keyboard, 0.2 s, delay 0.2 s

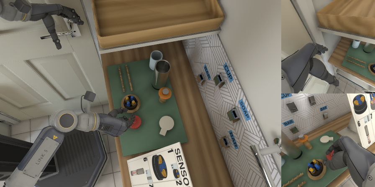R -30 705 202, 42 69 59, 80 2 -60, 7, tips 15 31 125, 15 62 125, 6 44 72, -10 40 65, -22 40 58. L -229 544 434, 38 90 -22, -49 -1 -87, 96, tips 15 12 123, 21 -106 124, 4 -106 125, -13 -107 122, -28 -104 102. Base. Camera 786, 2 93 37, 100 -2 0

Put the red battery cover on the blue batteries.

R> d3 f5 s7 k1
